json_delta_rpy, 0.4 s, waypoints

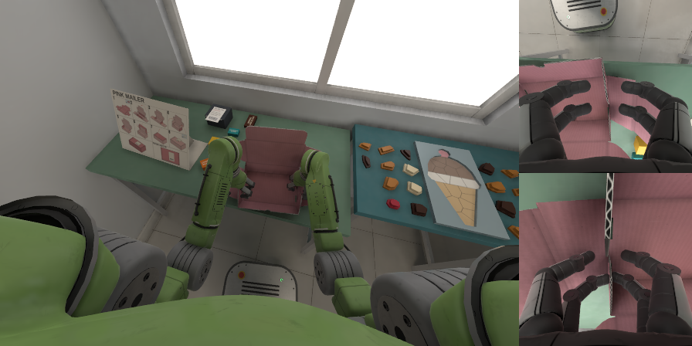R 495 -133 845, 19 0 -98, 1 100 1, 35, tips 18 -22 142, 18 29 143, -18 14 143, -18 1 137. L 406 130 915, 0 -3 -100, 14 99 -3, 39, tips 19 27 131, 18 -27 131, -18 -27 131, -18 28 131. Base. Head 6 58. Camera 99 8 1563, 53 6 -85, 11 -99 0

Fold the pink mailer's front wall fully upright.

{"right": {"position": {"x": 1.0, "y": -1.5, "z": -5.0}, "rotation": {"roll": -0.2, "pitch": 0.6, "yaw": -0.1}, "grip": 0.29, "thumb": {"thumb_x": 0.0, "thumb_y": -0.5, "thumb_z": -0.7}, "index": {"index_x": 0.0, "index_y": 0.3, "index_z": 0.1}, "middle": {"middle_x": 0.0, "middle_y": -15.4, "middle_z": -6.4}, "ring": {"ring_x": 0.0, "ring_y": 12.1, "ring_z": -7.1}}, "left": {"position": {"x": -2.0, "y": -0.2, "z": -36.0}, "rotation": {"roll": 1.8, "pitch": 0.2, "yaw": 8.0}, "grip": 0.32, "thumb": {"thumb_x": 0.0, "thumb_y": -0.1, "thumb_z": 0.0}, "index": {"index_x": 0.0, "index_y": -0.4, "index_z": -0.2}, "middle": {"middle_x": 0.0, "middle_y": 0.0, "middle_z": -0.3}, "ring": {"ring_x": 0.0, "ring_y": 0.1, "ring_z": -0.3}}, "base": {"forward": -0.6, "left": 0.0, "turn_left": 0.0}}
